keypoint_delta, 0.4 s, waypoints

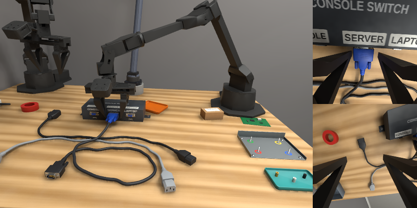R -331 139 618, -4 100 3, 97 4 -24, 66. L -134 276 588, 1 100 1, 100 -1 -4, 48. Camera 310, 1 37 93, 100 -3 0

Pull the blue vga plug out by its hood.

L499500500473501501521499499
